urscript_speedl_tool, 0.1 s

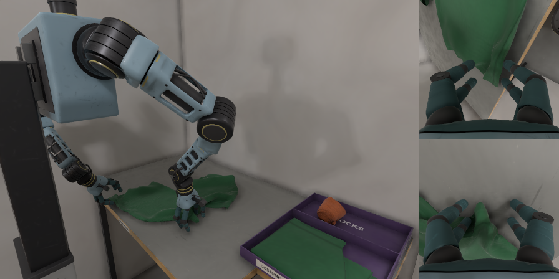R -82 548 810, 12 98 14, -64 18 -75, 69, tips 19 -43 131, 19 42 131, -19 43 131, -19 -42 131. L -452 529 983, 36 77 53, -44 64 -63, 47, tips 18 32 131, 19 -32 131, -19 -31 131, -19 31 131. Base. Camera 574, -1 27 96, 100 3 0

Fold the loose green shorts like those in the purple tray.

speedl(in_tool([0.012, 0.003, -0.003, 0.00, 0.00, 0.00]), a=5) # right
rq_move(77) # right
set_thumb([0.000, -0.012, 0.000]) # right
set_index([0.000, 0.021, 0.000]) # right
set_middle([0.000, 0.020, 0.000]) # right
set_ring([0.000, -0.021, 0.000]) # right
speedl(in_tool([-0.002, 0.000, -0.011, 0.00, 0.00, 0.00]), a=5) # left
rq_move(135) # left
set_thumb([0.000, 0.000, 0.000]) # left
set_index([0.000, -0.009, 0.000]) # left
set_middle([0.000, -0.011, 0.000]) # left
set_ring([0.000, 0.010, 0.000]) # left
set_base([0.000, 0.000, 0.00])
